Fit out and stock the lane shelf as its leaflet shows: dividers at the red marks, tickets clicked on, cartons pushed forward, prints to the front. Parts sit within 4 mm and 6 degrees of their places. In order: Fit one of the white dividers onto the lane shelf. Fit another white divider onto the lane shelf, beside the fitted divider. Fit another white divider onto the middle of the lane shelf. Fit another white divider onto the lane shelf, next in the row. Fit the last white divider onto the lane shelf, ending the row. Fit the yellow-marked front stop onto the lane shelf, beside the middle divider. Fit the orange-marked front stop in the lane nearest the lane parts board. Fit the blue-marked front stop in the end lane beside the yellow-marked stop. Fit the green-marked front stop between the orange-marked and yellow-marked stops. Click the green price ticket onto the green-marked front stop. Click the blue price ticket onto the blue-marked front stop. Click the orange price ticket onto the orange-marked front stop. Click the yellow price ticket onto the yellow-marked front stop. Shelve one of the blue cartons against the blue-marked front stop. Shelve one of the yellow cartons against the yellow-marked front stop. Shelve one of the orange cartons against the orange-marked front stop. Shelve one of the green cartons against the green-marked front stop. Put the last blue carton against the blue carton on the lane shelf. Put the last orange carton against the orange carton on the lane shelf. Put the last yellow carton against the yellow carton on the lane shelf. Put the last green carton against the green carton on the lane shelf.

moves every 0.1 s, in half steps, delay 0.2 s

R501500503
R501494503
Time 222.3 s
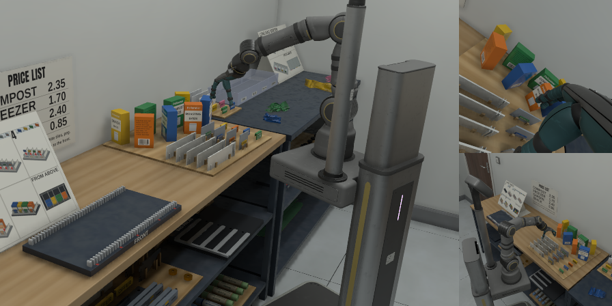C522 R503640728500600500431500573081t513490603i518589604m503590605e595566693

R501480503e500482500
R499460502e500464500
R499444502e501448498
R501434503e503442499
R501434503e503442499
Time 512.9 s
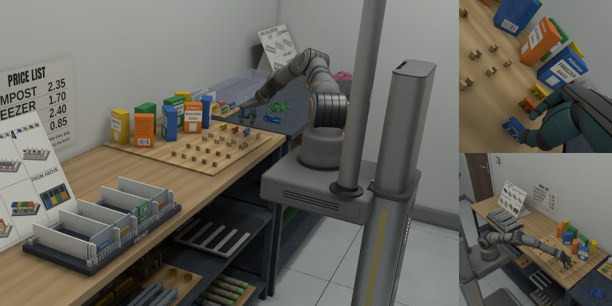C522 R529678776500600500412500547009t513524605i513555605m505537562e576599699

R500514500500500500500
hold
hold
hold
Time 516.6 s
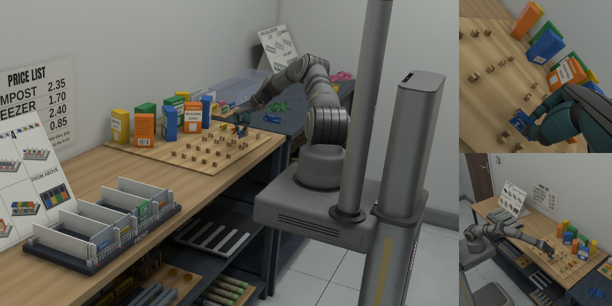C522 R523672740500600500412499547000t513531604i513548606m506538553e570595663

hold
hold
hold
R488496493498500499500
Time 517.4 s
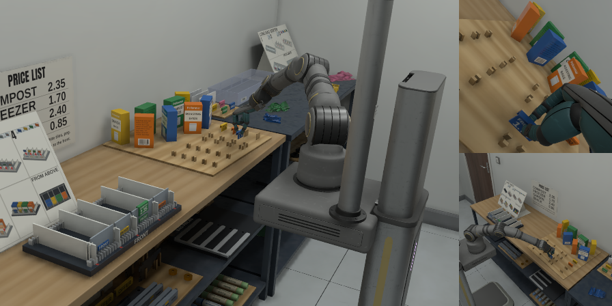C522 R520672739500600499412501547000t513531604i513548606m506538553e568594662

R410476440489496491500
R406476436489496491500
R404474435489496491500
R406478431488496493500
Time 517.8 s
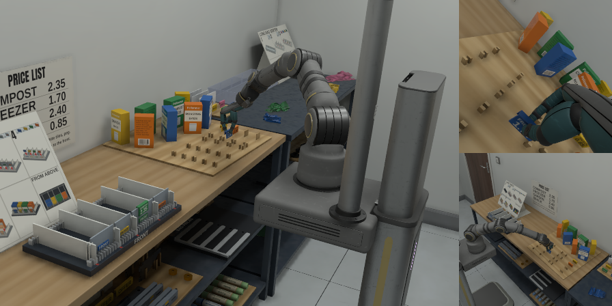C522 R507668730505600493411507545000t513531604i513548606m506538553e561589659

R406478429489496491500
R408480426491496492500
R409480424491496490500
R412482421493498491500
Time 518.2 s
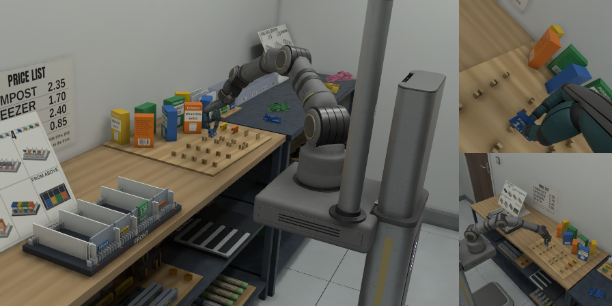C522 R493665719509599488410514542000t513531604i513548606m506538553e552587655

R414482417493498491500t501507498i501491497
R417484414493498491500
R418486413494498489500
R421488410496498489500
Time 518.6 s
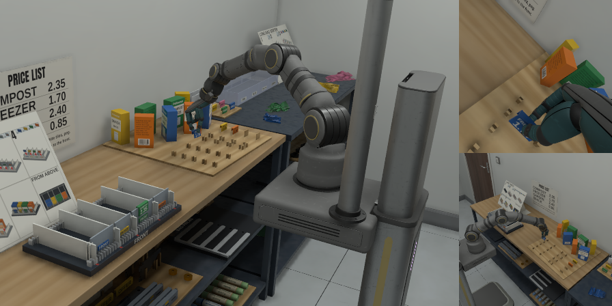C522 R479662707515598484411520540000t513531604i513548605m506538552e544585649

R424488409496498489500
R427488406498498490500
R430488405498498490500
R432488401499500491500
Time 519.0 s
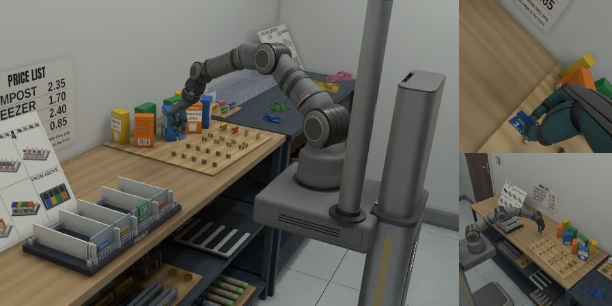C522 R467661693521596482412526539000t513531604i513548605m506538552e536584643

R434490400501500492500
R437490399501500492500
R440492396501500492500
R445490396503500493500
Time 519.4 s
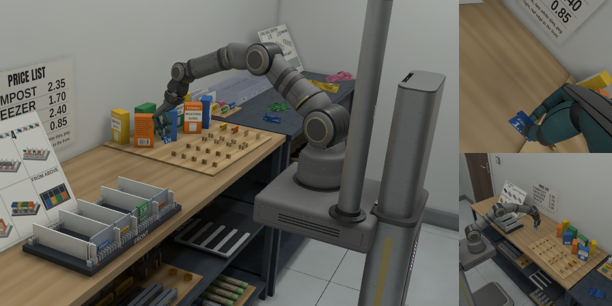C522 R457659677525595482413530539000t513531604i513548605m506538552e530582635

R448492393
R451492392504500495500
R453492391504500495500
R454492389506502496500
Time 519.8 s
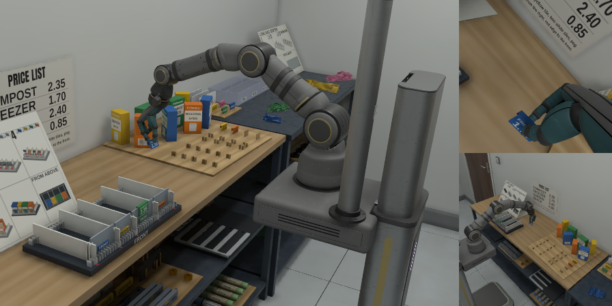C522 R448658661528594484414533539000t513531604i513548605m506538552e525581627

R459494389505502498500
R461494388507502499500
R466494387507500499500
R468494386508500501500
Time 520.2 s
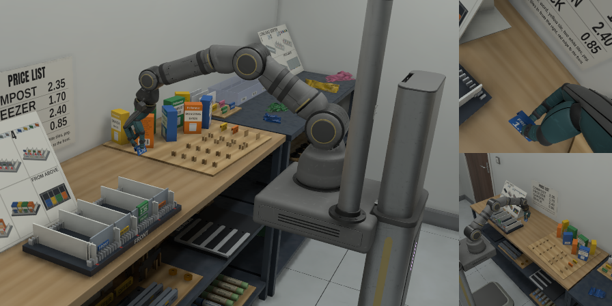C522 R441657644530594486415533541000t513531604i513548605m506538552e522581618

R472496383507500503500
R476496383507502503500
R479496382507502503500
R481498383507502505500
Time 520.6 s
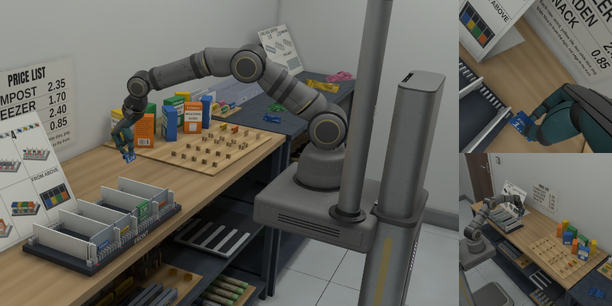C522 R436656626529595490415531543000t513531604i513548605m506538552e520580608

R483498382508500508500
R488498382508500508500
R492498381507500509500
R497500381507500509500
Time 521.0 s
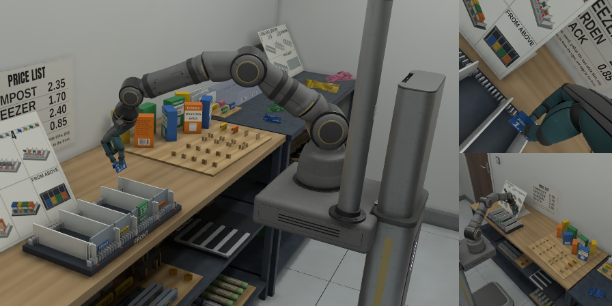C522 R433656608527596494414526544000t513531604i513548605m506538552e520580598

R498502382506500511500
R503504382503500512500
R505504382503500512500
R509506382503500514500
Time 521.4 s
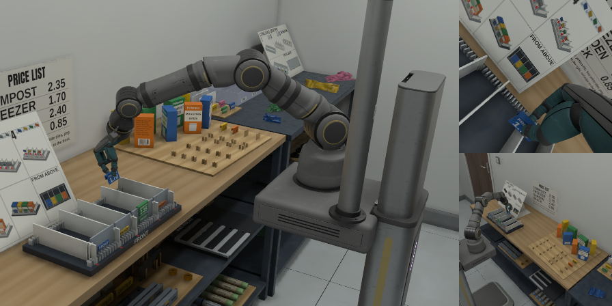C522 R432657589521598498413520545000t513531604i513548605m506538552e521581588

R511508383503500514500
R515510384502500516500
R519512384500498515500
R521512385499498517500
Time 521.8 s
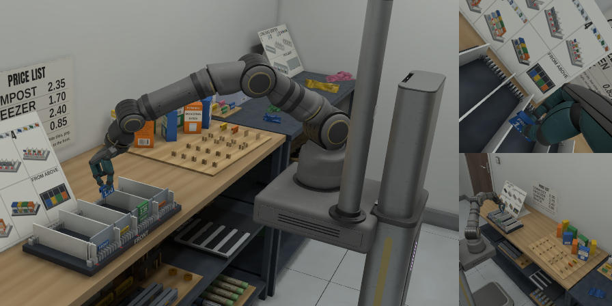C522 R433658571514599499412513546000t513531604i513548605m506538552e524582578

R523514386499498517500
R522512392499498517500
R520512402500498515500
R517508420499500513500
